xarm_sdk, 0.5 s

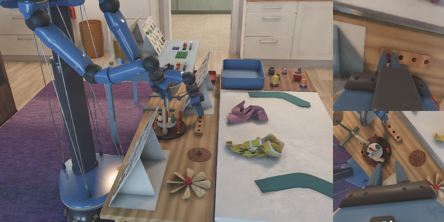R 614 91 269, -4 43 -90, 100 7 0, 35. L 600 380 53, 24 17 -95, 57 -82 0, 13. Base. Camera 1662 -981 999, -62 63 -47, 73 69 -4
right.set_servo_cartesian([613.8, 91.5, 269.2, -179.8, -25.8, 94.2])
right.set_gripper_position(320)
left.set_servo_cartesian([599.8, 380.4, 52.6, -179.8, -17.4, 34.6])
left.set_gripper_position(120)
base.move(0.0, 0.0, 0.0)

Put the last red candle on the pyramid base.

right.set_servo_cartesian([613.9, 91.5, 269.2, -179.8, -25.8, 94.1])
left.set_servo_cartesian([590.6, 377.6, 85.6, -179.8, -17.4, 34.6])
left.set_gripper_position(74)
base.move(0.1, 0.0, 0.0)
